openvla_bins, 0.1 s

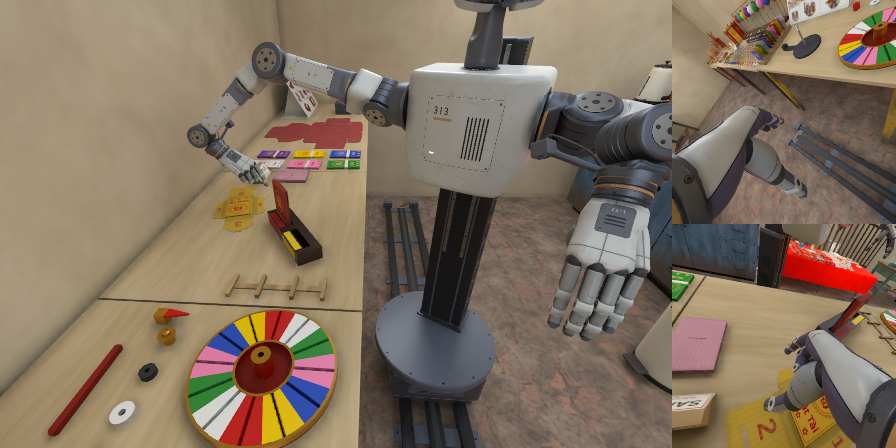R -286 -152 1115, 24 62 75, 86 22 -45, 54, tips 15 -1 125, 15 94 125, 6 43 74, -10 40 66, -22 39 59. L 321 99 443, 3 84 54, 58 -46 68, 96, tips 15 12 123, 21 -104 125, 4 -106 125, -12 -107 121, -28 -103 103. Base. Camera 525, -4 -84 -54

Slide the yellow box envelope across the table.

126 129 130 130 118 121 144 128 128 128 128 128 128 128 128 128 128 128 128 128 128 128 128 128 128 128 128 128 255 128 128 128 128 128 128 128 128 128 128 128 128 128 128 128 128 128 128
